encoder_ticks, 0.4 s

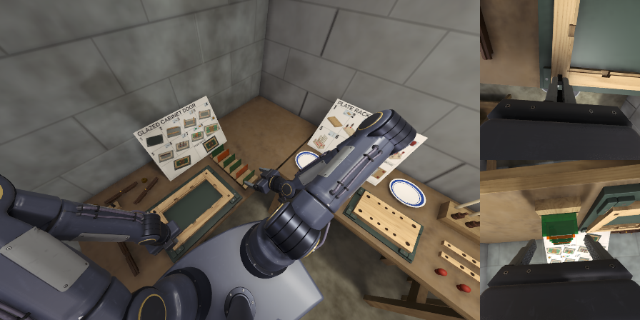R joints 73 42 21 144 -49 -42 -39, 352 -279 85, 78 25 -57, -30 95 0, 98. L joints -3 41 7 143 -91 24 -63, 258 152 52, 0 0 -100, 30 -95 0, 9. Torso joints 582. Base. Camera 37 -35 768, 52 -27 -81, -46 -89 0
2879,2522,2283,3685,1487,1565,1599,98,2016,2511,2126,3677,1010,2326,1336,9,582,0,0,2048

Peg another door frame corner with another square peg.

2879,2521,2283,3685,1487,1564,1599,98,2024,2546,2119,3672,929,2327,1407,0,582,0,0,2048
